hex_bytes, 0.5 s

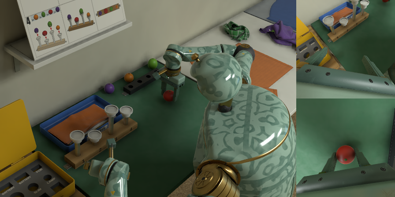R 175 1134 1525, 1 100 0, -75 1 66, 54. L -66 1039 977, -18 68 71, 97 26 -1, 110. Base. Camera 1172, 4 60 80, 100 -7 0

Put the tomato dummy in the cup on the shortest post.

9E880156D8008008008D1800800800800800800000800800800
